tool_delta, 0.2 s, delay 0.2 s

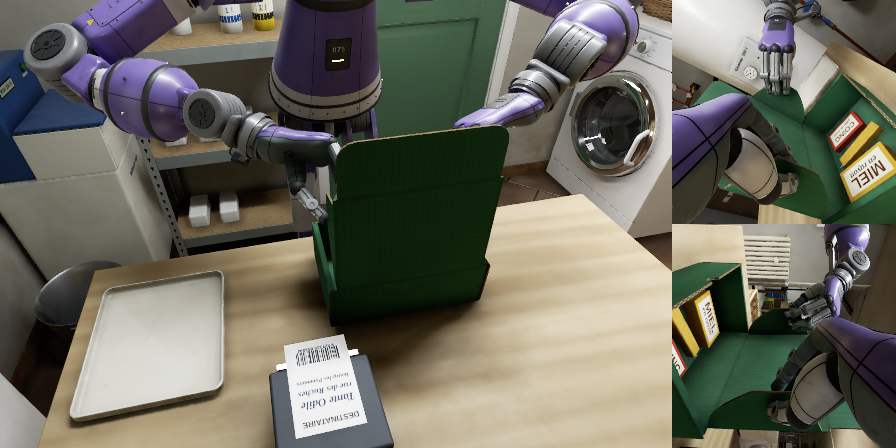R -9 346 446, 37 51 -78, 93 -23 30, 9, tips 14 27 124, 21 51 124, 4 52 125, -13 50 122. L 180 342 480, -14 88 -46, 94 26 22, 3, tips 15 -32 123, 21 -49 123, 4 -52 124, -13 -50 122. Base. Camera 519, -2 64 77, 100 2 0

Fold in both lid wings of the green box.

R502500500497494496491t501516496i499493498m501495499r500497499 L501500499501500502497t501490498i500504499m500503500r501503499 B500500500
